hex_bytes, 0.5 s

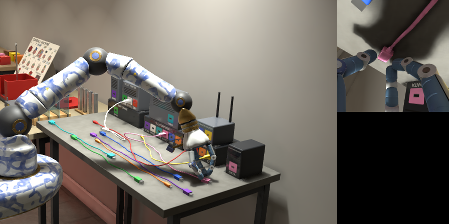R 167 624 1440, 39 88 -29, 59 0 81, 17, tips 0 -36 147, 6 4 145, -7 1 145. Base. Camera 653, 2 28 96, 100 -6 0

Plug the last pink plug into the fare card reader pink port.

83A809879800800800E8C800800800800800800800800800800800800
